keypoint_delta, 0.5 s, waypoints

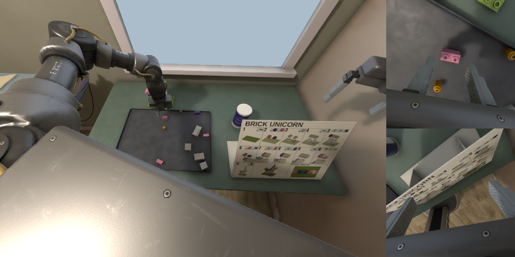R 456 308 274, 0 100 0, 92 0 -39, 110. L -166 636 491, -1 100 0, 98 1 19, 48. Head 23 58. Camera 695, 0 85 52, 100 0 0

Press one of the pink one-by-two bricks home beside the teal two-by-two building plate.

R500500500 L500504499500500501500500500
